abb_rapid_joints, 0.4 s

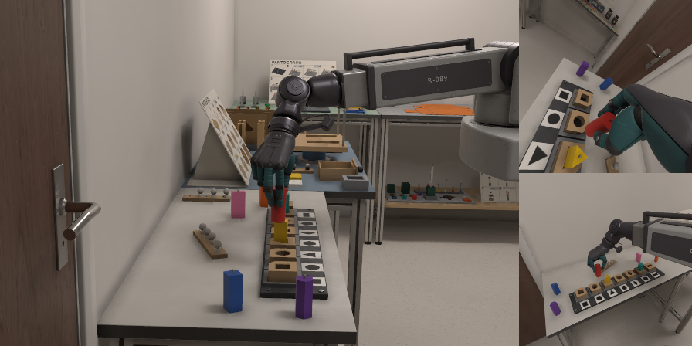R joints -13 83 35 33 -65 -66, 571 226 148, 0 -1 -100, 34 94 -1, 23, tips 14 25 122, 24 62 123, 6 63 123, -8 29 64, -17 31 56. Torso joints 693. Base. Camera 569 1588 504, 3 -98 -22, -100 -3 2
MoveAbsJ [-13.3,82.9,34.6,33.2,-64.7,-66.4], vmax, fine, tool0;
g_MoveTo 22.5;
Set_thumb [14.2,25.2,122.0];
Set_index [24.1,62.3,122.8];
Set_middle [6.0,63.1,122.7];
Set_ring [-7.6,29.1,64.0];
Set_little [-17.1,31.2,56.5];
Set_torso [692.8];
Set_base [0.0,0.0,0.0];

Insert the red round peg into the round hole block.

MoveAbsJ [-16.9,78.3,38.4,34.0,-58.7,-66.2], vmax, fine, tool0;
g_MoveTo 7.6;
Set_thumb [16.6,44.3,116.1];
Set_index [22.4,53.2,120.9];
Set_middle [5.8,55.6,119.6];
Set_ring [-7.8,29.4,62.9];
Set_little [-16.5,30.8,57.5];
